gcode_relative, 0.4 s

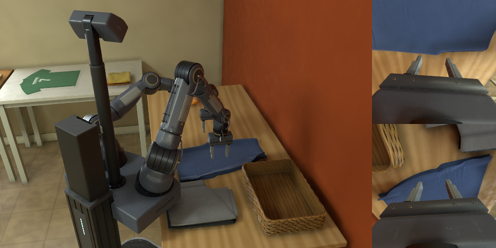R 435 -224 115, 0 0 -100, -72 69 0, 60. L 602 -51 115, 0 0 -100, -72 69 0, 61. Base. Camera -746 -989 1111, 67 55 -50, 62 -78 -3

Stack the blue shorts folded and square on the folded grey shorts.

T1 G91 G1 X2.6 Y4.2 Z-44.3
T2 G91 G1 X-1.0 Y0.5 Z-43.9
